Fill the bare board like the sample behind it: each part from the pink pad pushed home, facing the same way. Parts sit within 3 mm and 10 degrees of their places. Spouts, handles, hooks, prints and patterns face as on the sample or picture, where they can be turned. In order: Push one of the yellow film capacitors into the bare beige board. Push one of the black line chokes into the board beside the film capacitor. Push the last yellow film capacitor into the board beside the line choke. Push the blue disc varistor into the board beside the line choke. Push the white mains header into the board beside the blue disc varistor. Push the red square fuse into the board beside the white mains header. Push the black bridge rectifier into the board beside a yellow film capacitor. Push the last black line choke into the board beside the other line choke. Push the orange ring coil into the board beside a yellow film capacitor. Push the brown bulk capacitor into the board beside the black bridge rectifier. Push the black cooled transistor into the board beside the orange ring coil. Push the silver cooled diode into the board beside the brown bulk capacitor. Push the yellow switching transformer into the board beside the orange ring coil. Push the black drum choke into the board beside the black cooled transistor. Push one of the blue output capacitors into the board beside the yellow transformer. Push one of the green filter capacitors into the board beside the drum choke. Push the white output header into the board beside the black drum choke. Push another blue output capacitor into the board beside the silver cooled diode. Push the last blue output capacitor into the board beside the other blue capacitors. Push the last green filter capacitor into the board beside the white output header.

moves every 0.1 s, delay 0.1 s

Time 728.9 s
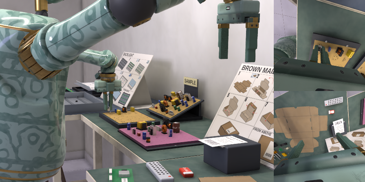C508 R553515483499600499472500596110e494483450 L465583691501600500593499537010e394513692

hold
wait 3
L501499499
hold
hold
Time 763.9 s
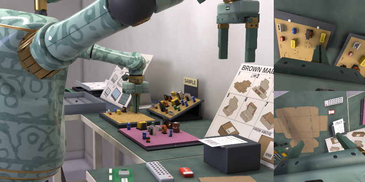C508 R553515483499600499472500596110e494483449 L495586693500600502593499537003e425514690

L500500500500500500509
hold
hold
L499498499
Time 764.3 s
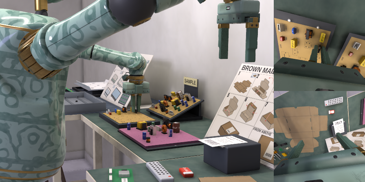C508 R553515483499600499472500596110e494483449 L496586693500600502593499537012e425514690

L500493498
L502487495
L507481485
L512477474500500499500e511487497
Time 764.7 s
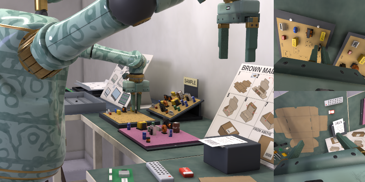C508 R553515484499600499472500596110e494483449 L496583692500600502593499537012e425513690

L517483463
L521491456500500500514
L523498452
L523499451
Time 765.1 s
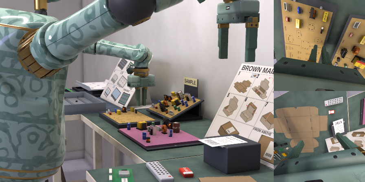C508 R553515483499600499472500596110e494483449 L504576675501600502593499537026e435508687

L522499451499500500500
L523499450
L523500451
L523500451499500499500e534496477
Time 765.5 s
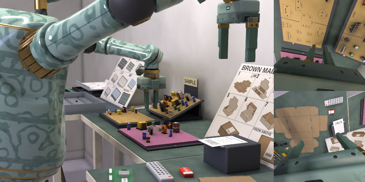C508 R553515484499600499472500596110e494483449 L514576654500600501593500537026e449508679

L523500451
L522500452
L520505456
L518510462
